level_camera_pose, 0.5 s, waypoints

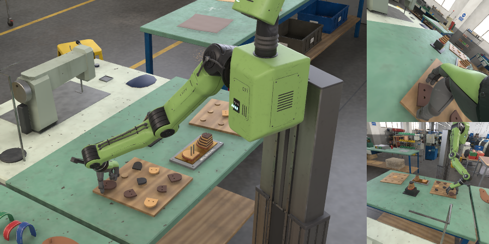R -304 1254 1725, 1 100 1, 38 -1 93, 71, tips 15 4 124, 24 89 125, 7 90 125, -10 40 66. Base. Camera 1283, 0 49 87, 100 1 0
R424814681501600501538499593071t500500500i500500500m500500500r500500500 B500500500

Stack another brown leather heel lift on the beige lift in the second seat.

R424814681501600501538498593053t500507500i500489500m500490500
